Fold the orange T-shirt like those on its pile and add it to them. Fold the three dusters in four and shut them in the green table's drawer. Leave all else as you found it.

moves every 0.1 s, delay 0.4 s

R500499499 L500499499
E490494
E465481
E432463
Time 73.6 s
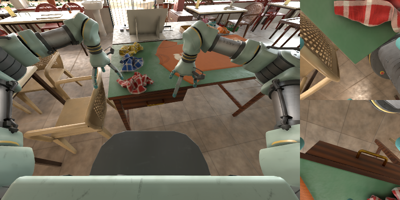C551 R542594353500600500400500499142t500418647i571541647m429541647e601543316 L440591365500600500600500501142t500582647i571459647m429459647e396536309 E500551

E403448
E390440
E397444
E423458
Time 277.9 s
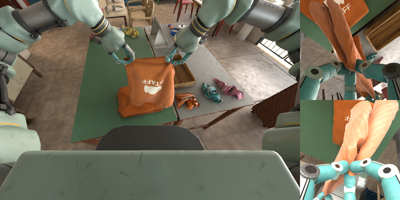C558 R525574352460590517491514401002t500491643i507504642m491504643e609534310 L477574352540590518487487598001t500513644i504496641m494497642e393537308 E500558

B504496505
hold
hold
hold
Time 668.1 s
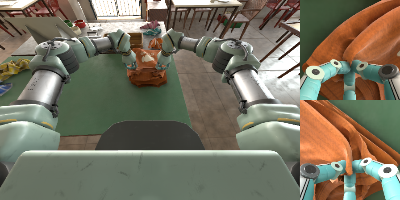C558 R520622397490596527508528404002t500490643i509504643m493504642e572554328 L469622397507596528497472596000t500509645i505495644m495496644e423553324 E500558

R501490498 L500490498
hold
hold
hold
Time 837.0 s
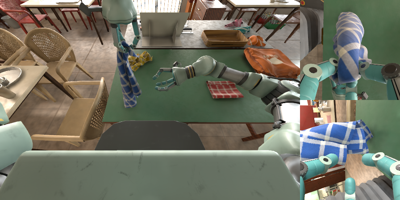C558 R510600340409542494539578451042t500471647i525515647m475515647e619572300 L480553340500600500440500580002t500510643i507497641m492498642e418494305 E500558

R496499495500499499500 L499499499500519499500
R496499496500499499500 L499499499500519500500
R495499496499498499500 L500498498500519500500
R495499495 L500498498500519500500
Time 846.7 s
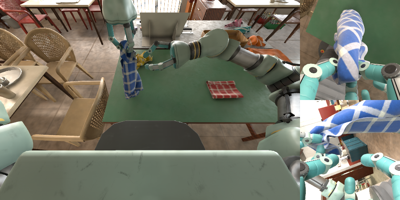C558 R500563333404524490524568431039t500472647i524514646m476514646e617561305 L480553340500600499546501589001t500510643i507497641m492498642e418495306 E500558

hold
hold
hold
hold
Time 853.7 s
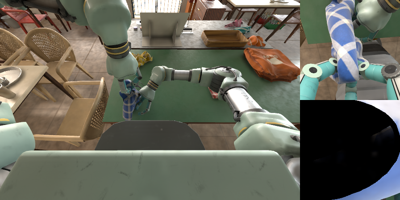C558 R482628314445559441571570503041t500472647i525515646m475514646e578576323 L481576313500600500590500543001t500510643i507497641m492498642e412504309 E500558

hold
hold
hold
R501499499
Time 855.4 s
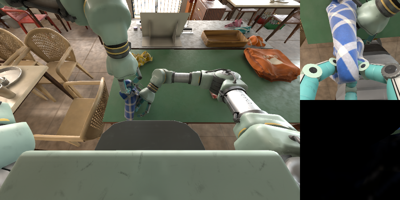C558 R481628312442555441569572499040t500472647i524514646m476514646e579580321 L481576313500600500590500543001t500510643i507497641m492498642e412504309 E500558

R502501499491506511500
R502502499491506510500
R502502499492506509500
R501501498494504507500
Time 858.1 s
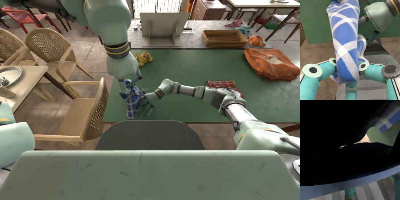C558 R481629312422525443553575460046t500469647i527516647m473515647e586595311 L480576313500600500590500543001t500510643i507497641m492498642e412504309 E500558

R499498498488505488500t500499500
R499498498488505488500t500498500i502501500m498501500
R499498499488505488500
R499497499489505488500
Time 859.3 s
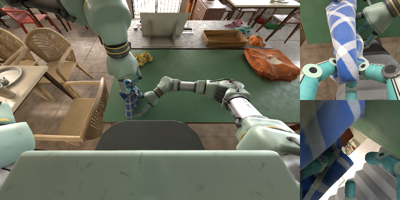C558 R481629312424534444565532431053t500465647i530517647m470518647e586587316 L480576313500600500590500543001t500510643i507497641m492498642e412504309 E500558

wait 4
R507499500500502500500t500501500 L501499499500502500500
R514499502499504499500i499499500m501499500 L501499499500505500500
R525498505497507499500t500505499i494497499m506496499 L502499499500509500500
R532498507496510499500t500502500i498499500m502498500 L502499498500512500500
R537498507496511499500t500507499i492496498m507496498 L503499498500514500500
R537498506496512499500t500499500i501500500m500501500 L504499498500515500500
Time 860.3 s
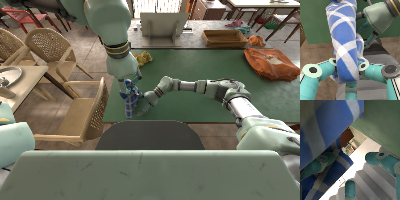C558 R482628312424534445565532431053t500465647i530517647m470518647e587587315 L481576313500600500591500542001t500510643i507497641m492498642e412504309 E500558

R534498504496511499500t500500501i501500500m500501500 L505498499500515500500
R532498502496511499500t500499500i502501501m498501501 L505498499500516500500
R529498500496509499500 L506499499500517500500
R528498498496508499500 L507499499500519500500
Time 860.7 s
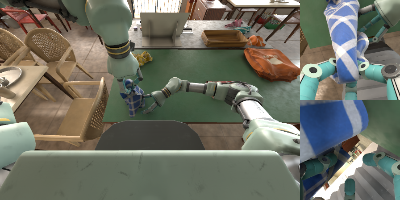C558 R492628315419533452557528423042t500470646i525515646m475514646e596586311 L481577313500600500595500530001t500510643i507497641m492498642e412504309 E500558

R526498498497506499500 L508499498500520500500
R525498498497506499500i499500500m501500500e520493486 L510499498500520500500
R524498498497506499500t500504499i494497498m506497498 L511499498500520499500
R523498498497506499500t500501500i499499500m501499500 L513499499500520499500
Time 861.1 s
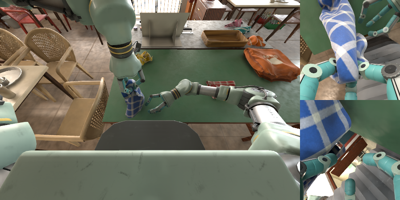C558 R502628316414532460548524415045t500470646i527515647m473515646e607585304 L483576313500600500599500512001t500510643i507497641m492498642e414504310 E500558

R522498498497506500500t500504499i494496498m506496498 L514499498500520499500
R521499497497506500500t500498501i502501501m498501501 L516500498500520500500
R520499497497505499500t500502500i497498499m503498499 L517500498500521500500
R518498496497505499500t500498501i501501501m498501501 L519500498500521500500
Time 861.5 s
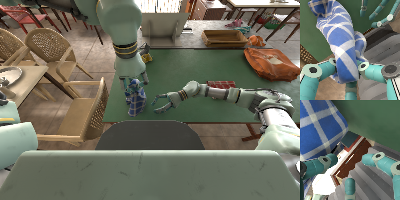C558 R510628316412532465542520411040t500471646i524514646m476514646e615583299 L486576313500600499599500489001t500510643i507497641m492498642e417504311 E500558

R517498496497506499500t500500501i501501501 L519499498500520500500
R514499496497506499500 L519500498501519499500
R511499496498505500500 L517499498501517499500
R507498496498504500500 L514499498500514499500
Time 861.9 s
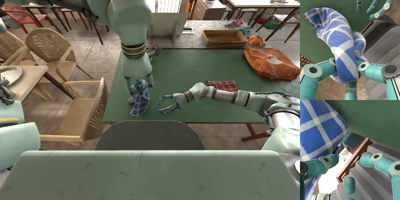C558 R517627316410531470536517408037t500472646i523513646m477513646e621582294 L492577313500600499594500467001t500510643i507497641m492498642e422504313 E500558

R504498497i501500500 L508499498500509500500
L504499499
hold
hold
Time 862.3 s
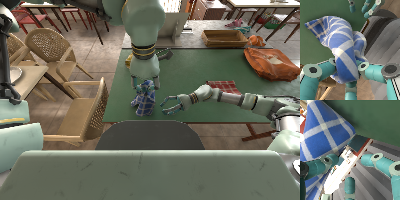C558 R522627315408531475530514406039t500472647i524514647m476514646e625581289 L498577313500600500585500448001t500510643i507497641m492497642e428504315 E500558

hold
hold
hold
R498499499
hold
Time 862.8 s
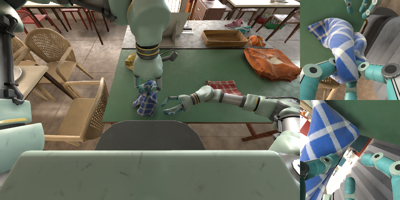C558 R523627315408531476529513405040t500472647i524514647m476514646e626580287 L500577313500600500582500443001t500510643i507497641m492497642e431504315 E500558

hold
hold
hold
hold
hold
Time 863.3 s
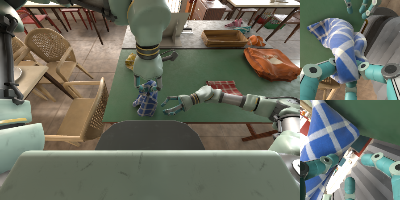C558 R523627315408531476529513405040t500472647i524514647m476514646e626580287 L500577313500600500582500443001t500510643i507497641m492497642e431504315 E500558

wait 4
R499496498499501500500 L499499499500497500500
R500493498498501500500t500501500i499500500 L499498499500493500500
R501488497496503500500 L498498499500487500500
R502483497494503500500t500502499 L498497499500483500500
R502481497493504500500t500501500m501500501 L498497499500481500500
R502480497493504500500m500501500 L499497499500480500500
R501480497493505500500m501500500 L499497500500480500500
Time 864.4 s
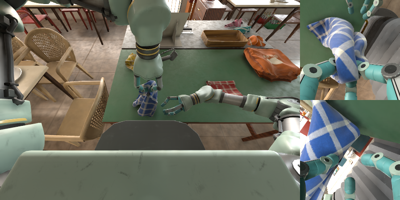C558 R523626314408530476528512405039t500472647i524514647m476514646e626580287 L500577313500600499585500447001t500510643i507497641m492497642e431504315 E500558

R501480497493505500500t500501500i499499500m501499500 L499497500501479500500
R501479497493505500500 L498497500501479500500
R500479497493504500500 L498497500501479500500e499497498
R500479496493504500500 L498496500500480500500
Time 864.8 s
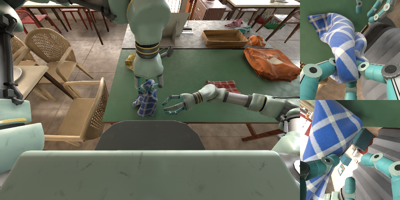C558 R524621314407529478524504403038t500473647i524514647m476514647e629578286 L500576313500600499594500466001t500510643i507497641m492497642e431504315 E500558

R500479496492504500500i499500500m501499500 L498496500500480500500
R500479496492505501500 L498496500500479500500
R499479497492505501500t500501500 L498497500500479500500
R499479497493505501500i499499500 L498497500500479500500
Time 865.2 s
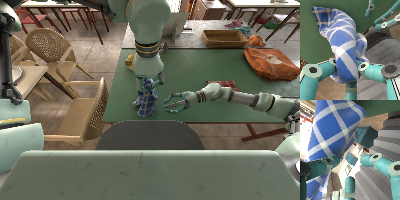C558 R524614313406527481519497402036t500474647i523513647m477513647e631574284 L499576313500600500599500489001t500510643i507497641m492498642e431503315 E500558

R499479497493504500500m501500500 L498497500500479500500
R498479497492504501500 L498496500500479500500
R498479497492504501500t500501500 L497496500500479500500
R496479497491504501500e503490499 L497496501500480500500t500479486
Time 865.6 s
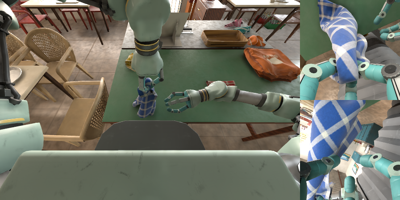C558 R524608313405525484513488402035t500475647i522513647m478512647e633571282 L499575314500600500599501512001t500510643i507497641m492498642e430502314 E500558

R495479497491504501500i499500500m501499500e502489501 L497496501500480500500
R494479497491504502500 L497496501501480500500
R492479497491504502500t500501500 L497496501501479500500
R491478497492504502500 L497496501500479500500
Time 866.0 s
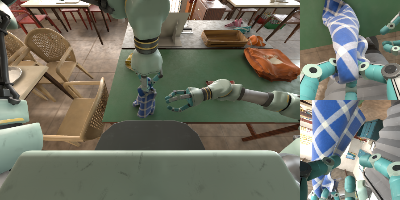C558 R524601312404523487508478403033t500476647i521512647m479512647e635568280 L499574314500600499593501538001t500510643i507497641m492498642e430502314 E500558

R490478496492504502500 L497496501500479500500
R489478497491504502500 L496496501500479500500
R488479497491504502500t500501500i499499500m501500500 L496496502500479500500
R487478497491504501500 L496495502500480500500
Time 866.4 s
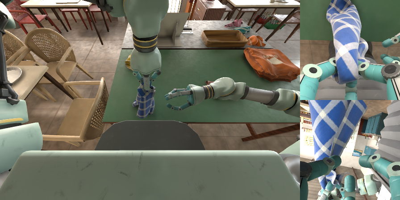C558 R522595311403520488505469405031t500476647i521512647m479512647e636565280 L498573315499600500583501556001t500510642i507497641m492498642e429502314 E500558

R486478497491504501500i500499500 L496495502500480500500
R485478497491504501500i499499500 L496495502501479500500
R485479497491504502500 L496496502501480500500
R487481497493504502500 L496496501500482500500
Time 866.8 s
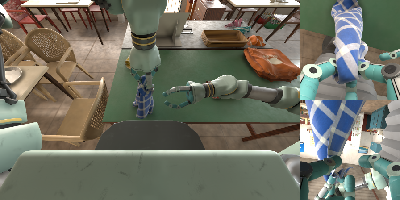C558 R519588311402517491501460408030t500477647i520512646m480512647e636563281 L497572316500600499568501574001t500510642i507497641m492498642e428501314 E500558

R489485497495503501500 L497497501500486500500
R493490498497502501500
hold
hold
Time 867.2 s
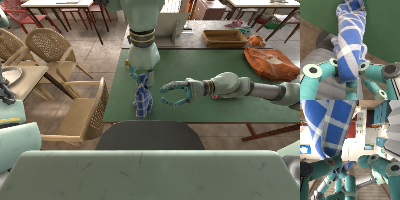C558 R515582310401515494498451413029t500478647i519511646m480512647e635561283 L496571317500600500549500587001t500510642i507497641m492498642e427501313 E500558

hold
hold
hold
hold
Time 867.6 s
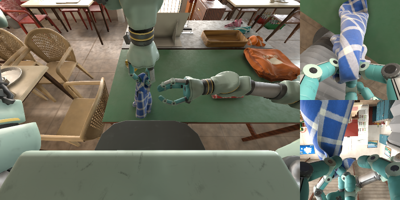C558 R513579310401514496496448415028t500478647i519511646m480512647e634560285 L496571317500600500541501591001t500510642i507497641m492498642e427501313 E500558

hold
hold
hold
hold
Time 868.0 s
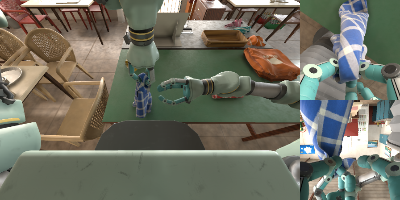C558 R513579310401514496497448415028t500478647i519511646m480512647e634560284 L496571317500600500541501591001t500510642i507497641m492498642e427501313 E500558

hold
R495499498500500503500m501499500
R491499498500500506500t500501500i499500500
R486500498499500512500
R483501498499500516500
R482501498499500517500
R482500498500500516500
R483499498500500512500
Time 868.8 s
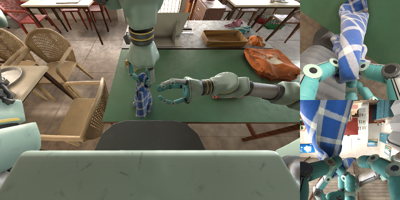C558 R512579310401511496498448415028t500478647i519511646m481511647e634562285 L496571317500600500541500591001t500510642i507497641m492498642e427501313 E500558

R484499498
R485498498
R486497498
R487496498
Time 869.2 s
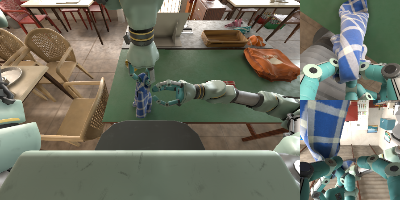C558 R506579310400494495507447416027t500479647i518511646m481511647e629577285 L496571317500600500541501591001t500510642i507497641m492498642e427501313 E500558

R488496499
R490496499 Lt500481488i476513481m526512480
R492496499 Lt500480487i475514480m526513479
Rm496499501 Lt500478486i474515478m528513477
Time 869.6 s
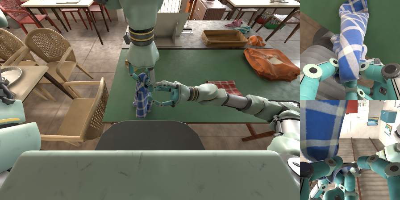C558 R502578309401488495511447416027t500479647i518511646m481511647e625583287 L496571317500600500541501591001t500510642i507497641m492498642e427501313 E500558

Rm494499502 Li473515477
R497498500m492498502 Lm528513476
Rm491498502 Lm528514476
Rm491498502
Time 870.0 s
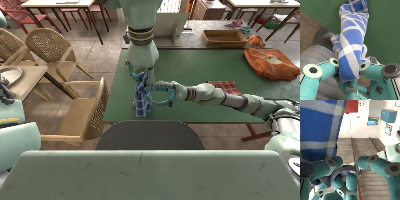C558 R499578309401487495511448416024t500479647i518511646m486512645e624584289 L496571317500600500541501591001t500510643i507497642m492498642e427501313 E500558

Rm490498502
Rt500503499i498498499m498497500 Lt500477485
R498499500t500509496i489494495m507492496
Rt500502500i499499500m498498501
R498500500t500509496i489494494m508492495
Rt500499502i502501503m495500503 Lm529514476
Rt500506498i492496497m505494497
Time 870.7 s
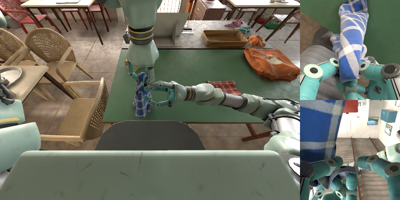C558 R499577309401487495511448415022t500480646i517510646m486511645e623584289 L496570318500600499541501591001t500510643i507497642m492498642e427501313 E500558

Rt500514493i483490489m516488489 Lt500482489i478512483m524511482
R499499499t500521488i475486481m522484482
Ri477488482m521487483 Lt500487493i484509489m518508489
Ri478489484m520488485 Lt500492496i490505494m512504494
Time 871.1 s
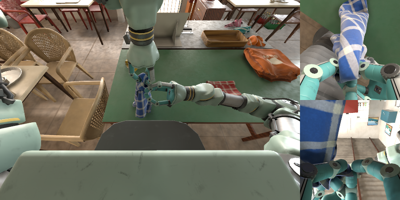C558 R498577309401487495511448416009t500486645i511506644m492507643e623584289 L496571317500600500541501591001t500510643i507497642m492498642e427501313 E500558

Rt500520487i474487478m524484479
Rt500521486i473486476m525483477 Li489506494m513505493
Rt500522485m525483476
Ri472486475
Lt500490495
Li488506493
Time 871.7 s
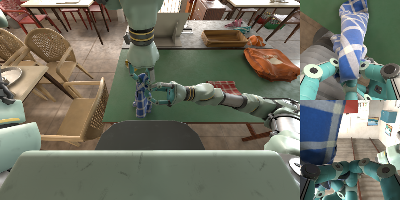C558 R498578309401488495511447416000t500492643i507502642m497505641e623584289 L496571317500600500541501591002t500511644i507497643m491498643e427501313 E500558

hold
hold
Lm514505492
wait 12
Lt500491495i489506493m513505493
L498499499t500491496i490505494m512504494
Lt500492496
L498499500t500495498i495502498m507501497
L498499500t500503501i504497502m498496501
L497499501t500507502i508495503m493494503
L497499501t500510502i511493503m491492503
L497499501m491494502
L498499501t500505500i506497501
L498499501t500504500i504498500m492495501
L497498501t500505500i504498500m492495501
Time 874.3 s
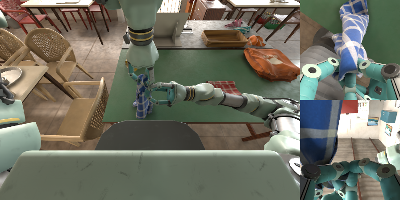C558 R498578309401488495511447416000t500492643i507502642m497505641e623584289 L496571318500600500541501591012t500515646i512493645m488494645e427501313 E500558

Ri471487476m523482477 L497498501t500505500i504497500m491495500
Rm516482483 L496497502t500505500i504497500m496498500
Rt500520486 L496497503t500505500i505497500m497499500
L495497503t500505500i505497500m498499500
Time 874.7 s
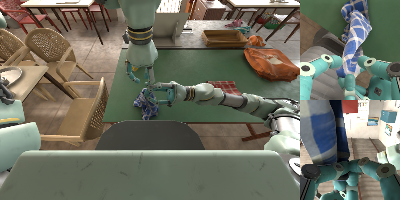C558 R498578309401488495511447416000t500492643i508498641m501506640e623584289 L495571318500600500541501591029t500523647i519489647m480488647e426501313 E500558

Rt500520486m514483482 L495496504t500505500i505498500m497498500
Rt500521486i468493477m514482482 L494492505t500505500i505498500m496498500
L493482506i504498500m497498500
Rt500521485i468493476 L492473507t500503500i503498500m497498500
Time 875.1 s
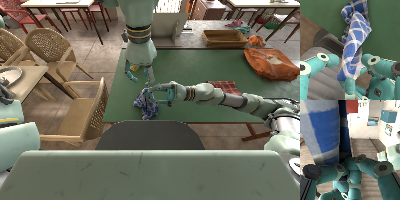C558 R498578309401488495511447416001t500494642i509494641m508505637e623584289 L494570320500600500541501591042t500529647i524486647m474485647e425501312 E500558

Ri467493476m515482482 L492470507
Rm515482481 L493474505
L495483503
Rt500521485i466493475
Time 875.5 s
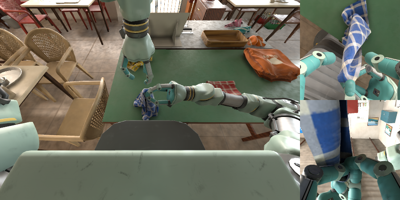C558 R498578309401488495511447416001t500496642i510494641m508505637e623584289 L492567322499600500541501591052t500534647i530483647m471483647e424500311 E500558

hold
Rt500515489i468498477m511483485
hold
Rt500514489i468498477m511481485 L499499498
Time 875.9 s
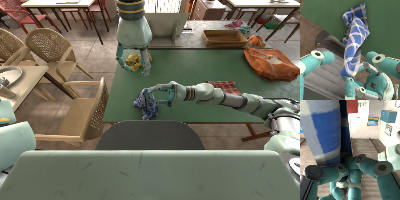C558 R498578309401488495511447416001t500498641i510492641m510504637e623584289 L491560324500600500541500591055t500536647i531482647m469482647e422496308 E500558

Rt500517489i463495473m514479484
Rt500518488i462495471m515479483
Rt500519487i461494470m515478481
Rt500519486i462495469m516477478
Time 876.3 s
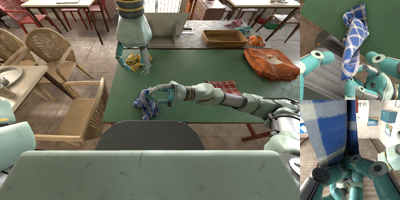C558 R498578309401488495511447416006t500505639i508488641m514504634e623584289 L490560324500600500541501591055t500536647i531482647m469482647e422496308 E500558

Ri462495469
Rt500518486m515477477
Rm515476476
hold
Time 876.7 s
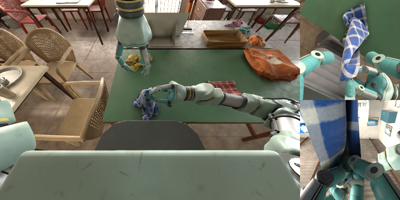C558 R498578309401488495511447416010t500508640i505486642m517505637e623584289 L490560324500600500541500591055t500536647i531482647m469482647e422496308 E500558

Ri463495469
hold
hold
Rt500517485
Rt500517486
Ri463496469
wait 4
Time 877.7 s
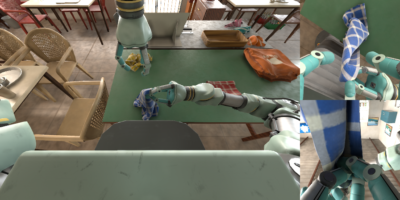C558 R498578309401488495511447416014t500510640i504485642m519505637e623584289 L490560324500600500541501591055t500536647i531482647m469482647e422496308 E500558

R501496502 L494497502500500499500t500501500i501499500m499500500
R505492505 L488496506500501497500t500503500i502499500m498499500
R509486510i465497470m511477479 L480494512500502495500
R512482514i468500474m507479484 L474493517500503494500t500503500i503498500m497498500
R514479516t500509491i471502477m504481486 L470492519501504494500
R515477516t500508492 L470493519501504494500t500503500i503498500m497498500
R516477516t500508493 L471494516501504493500
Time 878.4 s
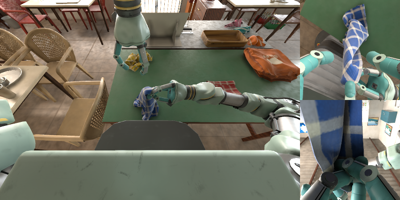C558 R499576310401488495511447416025t500516636i498480637m526502631e623583289 L489559325501600500541500591058t500537647i532481647m468482647e421496308 E500558

R516476515m504481487 L473495514500504493500t500503500i503499500m497498500
R516476514 L475496510500504493500i502499500
R516476513t500508492 L476497507501504493500t500502500i502499500m498499500
R516475512501501499500 L478499503501505493500t500502500
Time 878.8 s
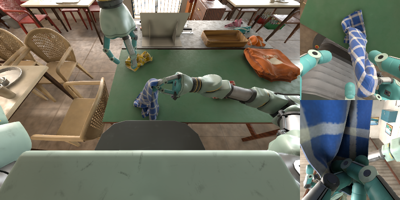C558 R504570316401488495511447416027t500517635i498480637m526502631e626578289 L480557331508600500545496589064t500540647i535480647m465480647e411499305 E500558

R516474511501502497500i471502478 L479500501502506492500t500502500i502499500m498499500
R516474510502502496500 L480501499502506491500
R516474510502502496500 L480502499503506491500t500502500i502499500
R516474509502502496500 L481503498503506490500e474517487
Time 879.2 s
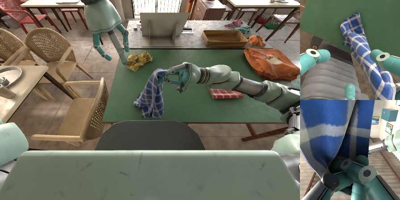C558 R510563321401488495511447416027t500517636i497480636m527502630e629572289 L472556335516599500548492587069t500543647i537479647m463479647e402503302 E500558

R516473509502502496500 L482504499503507490500t500502500i502499500m498499500
R516473509502502496500 L483506499502507490500
R516472508502502496500t500507493 L484507499502507491500
R516472508502502496500 L485509499502506491500t500501500i501499500
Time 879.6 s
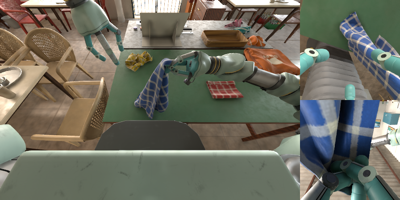C558 R515555325400492497507449414027t500517635i497479636m527502630e632564287 L466557335526597501553485583073t500545647i538478647m462478647e393508298 E500558

R516471508502502496500 L486510499503506491500t500502500i502499500m499499500
R516471507502502495500 L487511499503506491500
R515472506502502496500 L488512498503507491500m498499500
R513475504502502496500 L491511498502506492500
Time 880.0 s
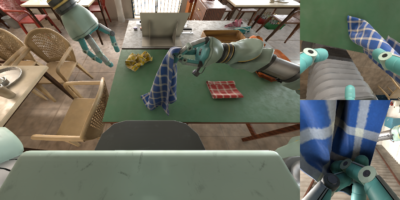C558 R520546328400497499502450413027t500518635i497479636m527502630e634556286 L461559335536593501557477579076t500546647i540477647m460477647e384514293 E500558

R511480502 L493509499501505493500
R507487501
hold
R501497499
